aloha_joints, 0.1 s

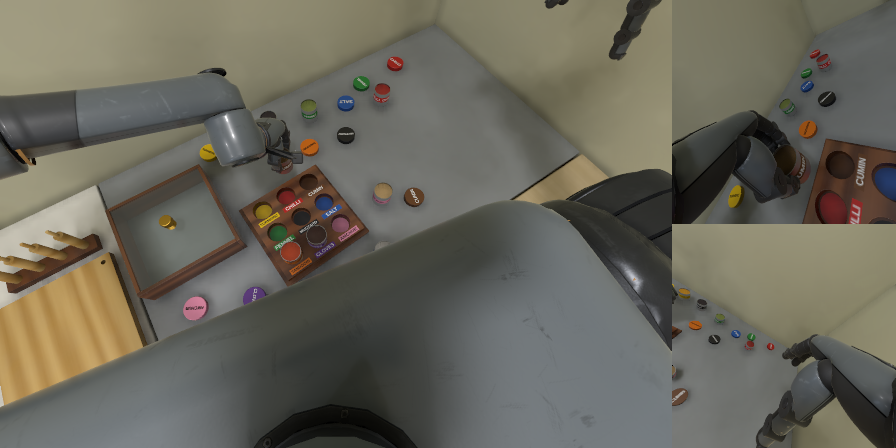R joints -21 53 61 133 79 -102 6, 339 -503 403, 0 0 -100, 100 0 0, 96, tips 17 -13 122, 29 106 123, 6 107 125, -13 40 67. L joints 78 39 -91 99 -135 50 -111, 502 -52 116, 0 0 -100, -89 46 0, 39, tips 17 -18 123, 26 -75 125, 6 -73 125, -13 -41 57. Torso joints 801. Base. Head -23 69. Camera 102 -22 669, 33 -14 -93, -39 -92 0
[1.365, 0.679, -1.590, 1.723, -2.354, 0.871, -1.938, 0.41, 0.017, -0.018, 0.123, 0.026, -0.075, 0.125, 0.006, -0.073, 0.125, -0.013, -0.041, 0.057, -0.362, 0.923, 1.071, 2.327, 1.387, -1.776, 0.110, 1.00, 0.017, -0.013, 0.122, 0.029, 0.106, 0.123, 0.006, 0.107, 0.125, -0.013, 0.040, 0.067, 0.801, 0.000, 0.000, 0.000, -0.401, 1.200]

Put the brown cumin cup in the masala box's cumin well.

[1.358, 0.588, -1.580, 1.728, -2.405, 0.947, -1.862, 0.25, 0.018, -0.030, 0.121, 0.025, -0.068, 0.124, 0.006, -0.067, 0.123, -0.013, -0.042, 0.056, -0.362, 0.923, 1.071, 2.327, 1.388, -1.775, 0.111, 1.00, 0.017, -0.013, 0.122, 0.029, 0.106, 0.124, 0.006, 0.107, 0.125, -0.013, 0.040, 0.067, 0.801, 0.000, 0.000, 0.000, -0.401, 1.200]
